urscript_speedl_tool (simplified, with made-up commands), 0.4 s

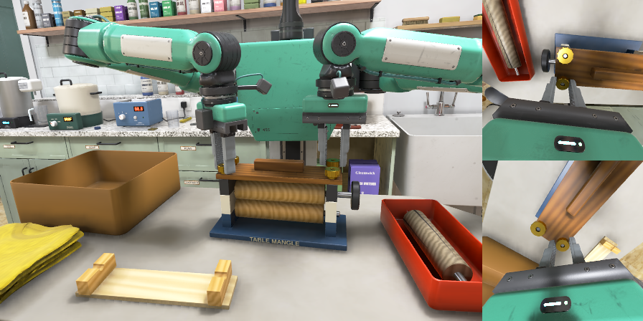R -42 190 612, 1 100 1, 53 0 -85, 28. L 168 187 608, 0 100 0, -93 0 37, 26. Base. Camera 334, -1 29 96, 100 5 0

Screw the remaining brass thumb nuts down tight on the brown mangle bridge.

right: speedl(in_tool([-0.001, 0.001, 0.000, 0.00, 0.00, 0.00]), a=5)
right: rq_move(159)
left: speedl(in_tool([0.001, 0.000, 0.000, 0.00, 0.00, 0.01]), a=5)
left: rq_move(159)
set_base([0.000, 0.000, 0.000])
